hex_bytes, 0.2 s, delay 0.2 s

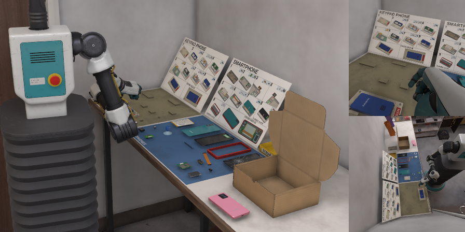R -196 850 2304, -6 85 53, 89 -19 41, 40, tips 15 9 115, 15 84 116, 6 43 74, -10 40 66, -21 39 59. Base. Camera 956, 0 38 93, 100 -1 0

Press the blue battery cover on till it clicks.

done
